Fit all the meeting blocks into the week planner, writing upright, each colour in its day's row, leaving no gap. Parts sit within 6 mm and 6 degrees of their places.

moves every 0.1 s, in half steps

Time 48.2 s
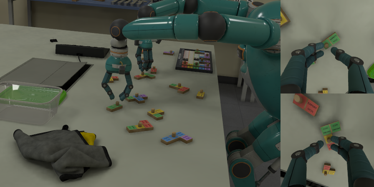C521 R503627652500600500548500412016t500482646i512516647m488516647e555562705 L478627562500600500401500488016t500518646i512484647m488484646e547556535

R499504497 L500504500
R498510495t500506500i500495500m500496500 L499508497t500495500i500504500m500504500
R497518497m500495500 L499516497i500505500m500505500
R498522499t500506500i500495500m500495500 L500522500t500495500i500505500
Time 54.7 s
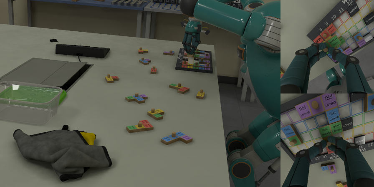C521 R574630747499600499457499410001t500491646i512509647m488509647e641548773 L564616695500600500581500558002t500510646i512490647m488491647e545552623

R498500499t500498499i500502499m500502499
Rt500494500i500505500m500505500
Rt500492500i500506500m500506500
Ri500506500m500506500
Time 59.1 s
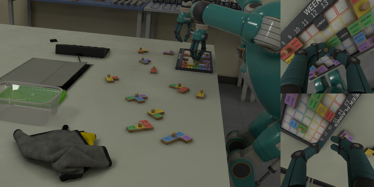C521 R562617762500600500410500456016t500483646i512516647m488516647e635548774 L577630718499600502577500564006t500512646i512488647m488489647e562562644

Li500496500m500495500
hold
hold
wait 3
R499500497
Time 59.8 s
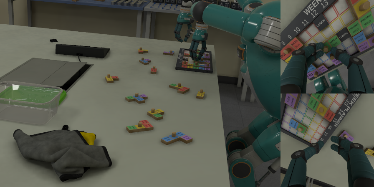C521 R562617762500600500410500456016t500483646i512516647m488516647e635548774 L577630718499600502577500564016t500517646i512484647m488484647e562562644

R498500490500498500500 L500498500
R498500486500496500500 L500482500
R499500484500496500500 L500456500
R499500484500496500500 L493452490
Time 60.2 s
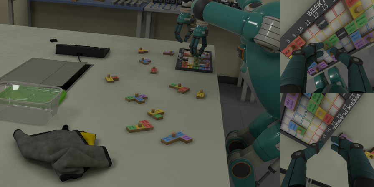C521 R562617759500600500411500454016t500483646i512516647m488516647e634549774 L577624717499600502577500564016t500517646i512484647m488484647e562559643

R498500486500496500500 L482470472
R495502478500494500500 L466486445
R495502463500492500500 L447492414
R490504436500486500500 L435492393498498499500
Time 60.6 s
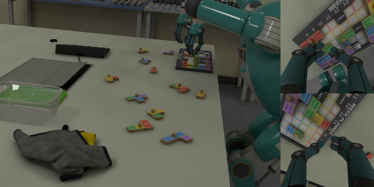C521 R561617752500600500414500449016t500483646i512516647m488516647e632549774 L568620703499600502577500564016t500517646i512484647m488484647e552555632

R484504400500476500500e449500496 L431496387
R483506380500472500500e431500492 L433498388
R481506374500470500500e416500486 L433498388
R481508373498470499500 L433500388498498499500
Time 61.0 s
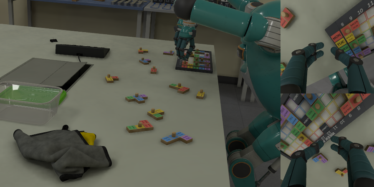C521 R556619726500600500427500432016t500483646i512516647m488516647e617549772 L553619678499600502576500564016t500517646i512484647m488484647e538553607

R481506373498470499500 L433500388e472492384
R481506374500470500500 L433500388496498498500e482492386
R481506374500470500500 L434500389e491496386
R481504373497470501500 L434502390
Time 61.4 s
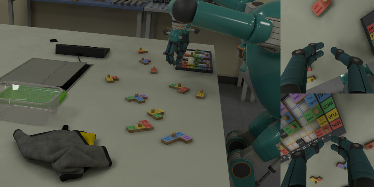C521 R552620698500600501444501417016t500483646i512516647m488516647e593551762 L538620653499600501576500565016t500517646i512484647m488484647e533552581

R481506373497470501500 L432504390
R481506374500470500500e403504414 L432502390498498499500
R481506374500468500500e411500402 L433502388
R481506373498468499500 L434502389e529500403
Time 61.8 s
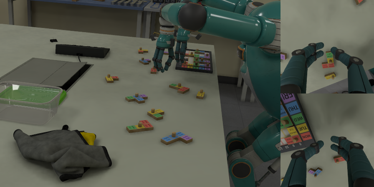C521 R548621670500600501465501406016t500483646i512516647m488516647e572552743 L523620629500600501575500566016t500517646i512484647m488484647e536553558

R481506373498470499500 L434502389500498500500e532498416
R481506373499470502500 L432504390e533498427
R481508373499470502500 L433508388498498499500
R481506373498470499500 L434508389
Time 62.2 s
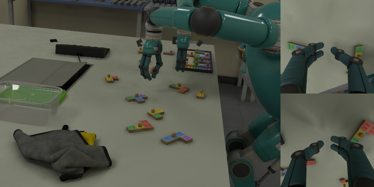C521 R544623646500600501485501401016t500483646i512516647m488516647e558555717 L510621607500600501574499567016t500517646i512484647m488484647e544554540

R481504373498470499500 L434508390
R486506392497474501500e487506395 L442510405
R490504425499482502500e496502423 L458512432
R494508460499490502500 L477516463
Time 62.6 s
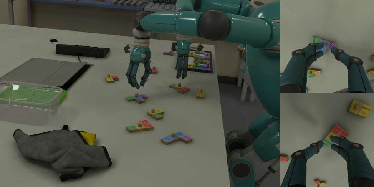C521 R541624621500600501505501400016t500483646i512516647m488516647e555557695 L497624586500600500574499567016t500517646i512484647m488484647e549555533

R499520484 L492522488
R499520497 L498520499
L501510503
L501502503500498500500
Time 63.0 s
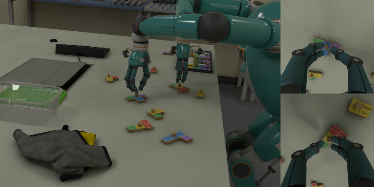C521 R540627620500600500505500400016t500483646i512516647m488516647e554559693 L497627585500600500574500567016t500517646i512484647m488484647e548556532

hold
L500500500
R500502500 L501502498
R501506498 L502506496
R500514496t500506500i500495500m500495500 L502512496t500493500i500506500m500506500
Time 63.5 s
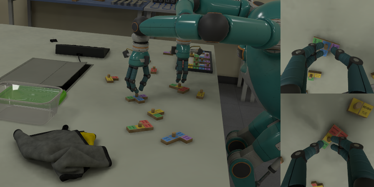C521 R540627620500600500505500400016t500483646i512516647m488516647e554559693 L497628585500600500574500568016t500517646i512484647m488484647e549557532

R499520497 L501520498
R500520500t500506500i500495500m500495500 L500520500t500493499i500506499
R500516500t500506500i500495500m500495500 L500516500t500493499i500507499m500506499
Rt500506500i500495500m500495500 L500508500i500506500m500506500
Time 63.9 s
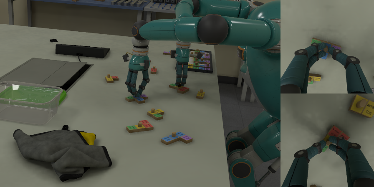C521 R540631620500600500505500400005t500489646i512511647m488511647e554562692 L497631585500600500574500568003t500510646i512490647m488489647e548558532

R501504498t500503500i500495500m500495500 L500504500t500498499i500501499m500502499
Rt500502499i500499499m500497499 Li500501499
R500502500t500503498i500498499m500498499
Rm500499499
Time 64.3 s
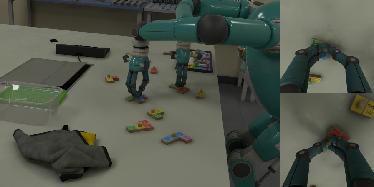C521 R540631620500600500505500400002t500490646i512510647m488508647e554562692 L497632585500600500574500568002t500510645i512491647m488491646e548558532

hold
R500488500 L500486500
R500468500 L500462500
R501460512500504500500 L507452510500502500500
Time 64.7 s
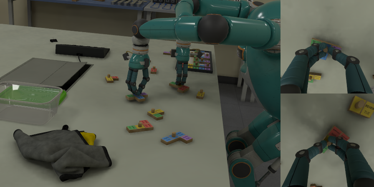C521 R540628620500600500505500400002t500491646i512510647m488509647e554561692 L497628585500600500574500568002t500510645i512491647m488490646e549557532

R501468531500516500500e503472532 L519466526500506500500
R501476564500536500500 L537480554500510500500
R504480601500556500500 L559484587500514500500e483488527
R510482623500568500500 L572484606498518499500e475488541
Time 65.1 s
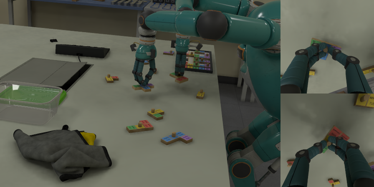C521 R541622633500600500479500402002t500491646i512510647m488509647e556555706 L505623596500600500578500562002t500510645i512491647m488490646e547554535

R513484629501572498500 L577484610500518500500e470490550
R515488626501572498500 L577486610500518500500e468490560
R518490625503572499500 L577488610500520500500
R521492626503572499500 L577490610501520498500
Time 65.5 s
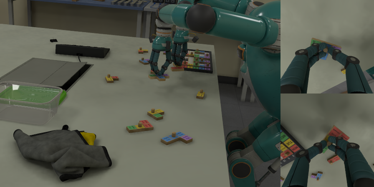C521 R545620661500600500431500427002t500491646i512510647m488509647e565551733 L522620620500600499587501550002t500510645i512491647m488490646e540553548

R524490625500572500500e577482606 L577488610501518498500
R528492625500572500500e588482600 L577490610500518500500
R530494626503572499500e596486593 L577490610500520500500
R533496625503572499500 L578492608501520498500
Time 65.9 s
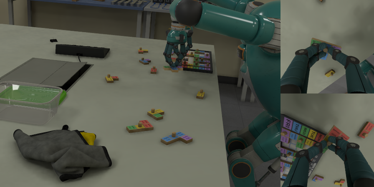C521 R551618689500600500403500474002t500491646i512510647m488509647e584548755 L540617645500600499593501537002t500510645i512491647m488490646e534551571

R536496622501572498500 L575492609503518499500e499492618
R539496621501572498500 L577492610502518501500e509490621
R542498620502572501500 L577492610500520500500e519494626
R546500620502572501500 L577494610500520500500e528498621
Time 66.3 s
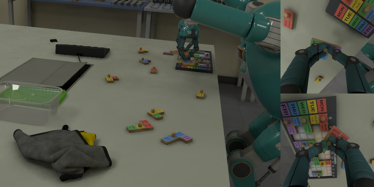C521 R559617716500600500404500529002t500491646i512510647m488509647e610548769 L557616669500600499597500523002t500510645i512491647m488490646e536550598

R549500619503572499500 L577494610502518501500e539498617
R550502617501572498500 L578498608503518499500
R552506616500572500500 L578500608501520498500
R547510599502562501500 L567502594500518500500
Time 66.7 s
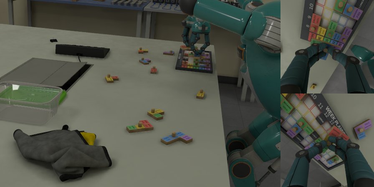C521 R569618739500600499429501570002t500491646i512510647m488509647e637548773 L572615690500600499599500511002t500510645i512491647m488490646e546550624

R535514569503542499500 L547506566502512501500
R518522537501524498500 L524506535
R506534511 L508504512503502499500
R499534502
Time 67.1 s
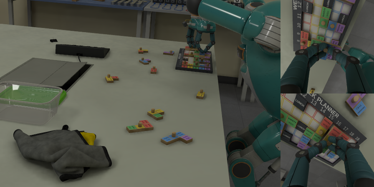C521 R576622752500600500452501588002t500491646i512510647m488509647e645548773 L581616702500600500600500503002t500510645i512491647m488490646e553552633

R500518500
hold
hold
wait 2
R498498499
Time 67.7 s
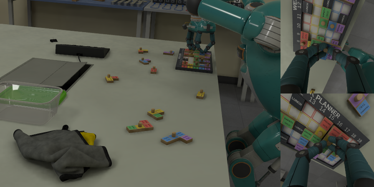C521 R576626752500600500451500587002t500491646i512510647m488509647e644548773 L581616702500600500600500503002t500510645i512491647m488490646e553552633

hold
R498500499
hold
hold
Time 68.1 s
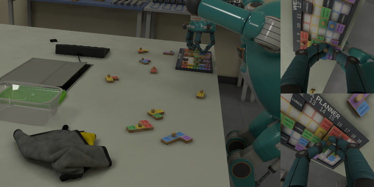C521 R575625752500600500451500587002t500491646i512510647m488509647e644548773 L581616702500600500600500503002t500510645i512491647m488490646e553552633

R500500500501500503500
R500502500506500507500
R501506498509500509500
R501508498506500507500
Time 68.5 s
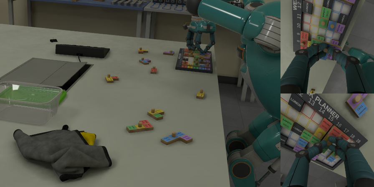C521 R575626752496600504451495587002t500491646i512510647m488509647e645548773 L581616702500600500600500503002t500510645i512491647m488490646e553552633

R502510501
R500510500
R500510500
R498510499
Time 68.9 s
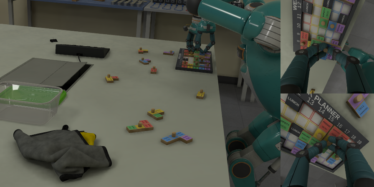C521 R575628752495600504451494587002t500491646i512510647m488509647e645548773 L581616702500600500600500503002t500510645i512491647m488490646e553552633

R496510498
hold
hold
hold
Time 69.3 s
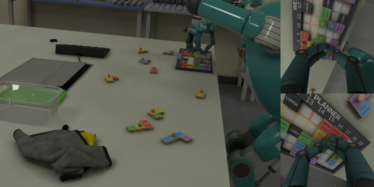C521 R575629752495600504451494587002t500491646i512510647m488509647e644548773 L581616702500600500600500503002t500510645i512491647m488490646e553552633

R498502499t500501500 L508518526499496502500
Rt500499500i500499500m500499500 L514536546499492502500
R499502502t500498500i500502500m500502500 L513546534500494500500
Rt500497500i500504500m500504500 L503544512
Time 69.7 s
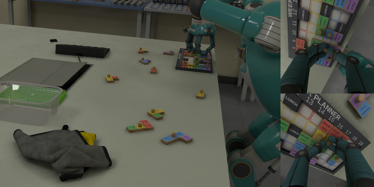C521 R575630752495600504451494587003t500489646i512510647m488509647e644548773 L583622709500600499600500506002t500510645i512491647m488490646e558556639

R498498499t500496500i500505500m500505500 L497526501
R500492500t500494500i500506500m500507500 L498508499
R500474500i500504500
R500458500500502500500m500503500
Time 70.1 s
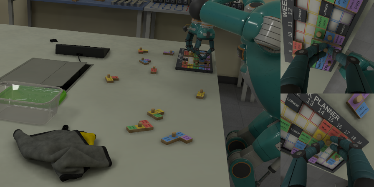C521 R575628752495600504452494587013t500485646i512515647m488514647e645548773 L583626709500600500600500507002t500510645i512491647m488490646e557558639

R499464502498514499500
R496482505498530499500
R490486508496558498500
R485480513495584497500
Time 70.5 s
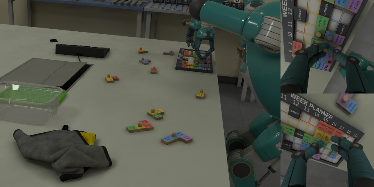C521 R574621753496600503474496597017t500483646i512516647m488516647e645547773 L583626709500600500600500507002t500510645i512491647m488490646e557558639

R483476514493596497500
R485478513495592496500
R490486508497556497500
R497494503500520500500
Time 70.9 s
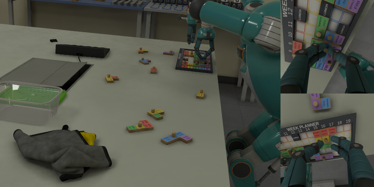C521 R571617755500600500534500594017t500483646i512517647m488516647e642547773 L583626709500600500600500507002t500510645i512491647m488490646e557558639

Ri500499500
hold
hold
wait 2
R500502500
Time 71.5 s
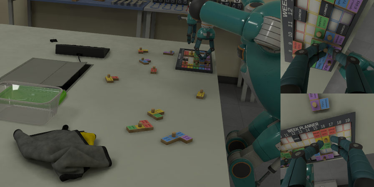C521 R571617755500600501535500594016t500483646i512516647m488516647e642547773 L583626709500600500600500507002t500510645i512491647m488490646e557558639

hold
hold
hold
L502500501500498500500
L503502499
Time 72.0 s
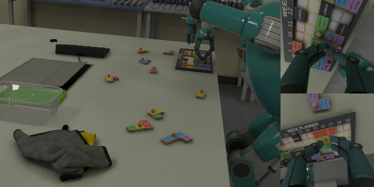C521 R571617755500600501535500594016t500483646i512516647m488516647e642547773 L583626709500600500600500507002t500510645i512491647m488490646e557558639

L503504499
hold
L502504501
L500506500
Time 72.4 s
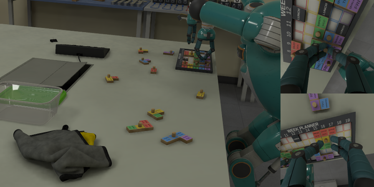C521 R571617755500600501535500594016t500483646i512516647m488516647e642547773 L583627709500600500600500507002t500510645i512491647m488490646e557558639

L500510500
L500510500
L500510500
L500510500
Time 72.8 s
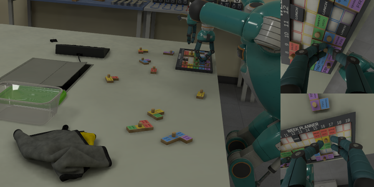C521 R571617755500600501535500594016t500483646i512516647m488516647e642547773 L583629709500600500600500507002t500510645i512491647m488490646e557560639

L500508500
hold
hold
hold
R498500495500498500500 Li500500499
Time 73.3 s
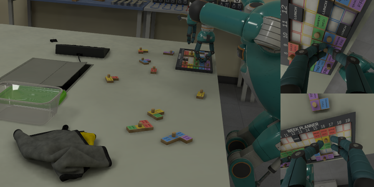C521 R571617755500600501535500594016t500483646i512516647m488516647e642547773 L583630709500600500600500507002t500510645i512491647m488490646e557560639

R497500488500496500500 Lt500502500i500497500m500498500
R494500484500496500500 L498500499t500506500i500495500m500495500
R494500484500496500500 Lt500507500i500494500m500494500
R494500484500496500500 L500498500t500506500i500495500m500495500
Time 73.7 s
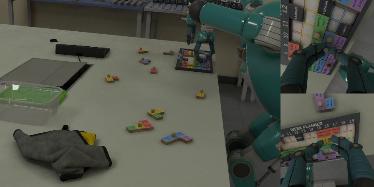C521 R570617752500600501532499595016t500483646i512516647m488516647e640547773 L583630709500600500600500507012t500515645i512486646m488486646e557560639

R493502486500496500500 L500492500i500497500
R493502486500496500500 L500470500
R496500485500496500500 L499450497
R496500485500496500500 L490460482500496500500
